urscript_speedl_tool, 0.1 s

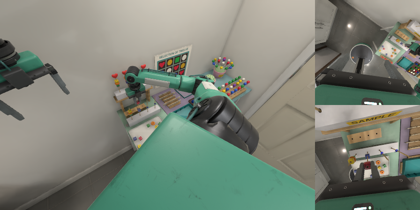R -131 577 534, 0 100 0, 84 0 54, 20. L -323 248 229, 0 100 0, 59 0 80, 110. Camera 775, 0 75 66, 100 0 0

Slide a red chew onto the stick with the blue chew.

speedl(in_tool([0.004, -0.001, 0.079, 0.00, 0.00, 0.00]), a=5) # right
rq_move(214) # right
speedl(in_tool([0.000, 0.000, 0.000, 0.00, 0.00, 0.00]), a=5) # left
rq_move(0) # left
